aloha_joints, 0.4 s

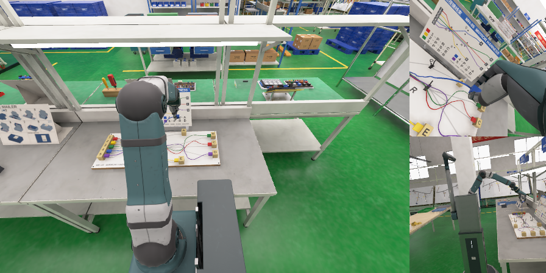R joints 89 28 94 21 0, 86 -623 1154, 0 1 -100, 2 -100 -1, 7, tips 16 31 124, 16 61 125, 7 45 62. Torso joints 756. Base. Head -92 46. Camera -63 92 1709, -2 -70 -72, -100 3 0
[1.553, 0.489, 1.646, 0.370, 0.002, 0.07, 0.016, 0.031, 0.124, 0.016, 0.061, 0.125, 0.007, 0.045, 0.062, 0.756, 0.000, 0.000, 0.000, -1.600, 0.798]

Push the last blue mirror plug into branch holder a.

[1.545, 0.799, 1.128, 0.564, 0.000, 0.00, 0.020, 0.066, 0.107, 0.023, 0.025, 0.105, 0.007, 0.045, 0.062, 0.756, 0.000, 0.000, 0.000, -1.598, 0.798]
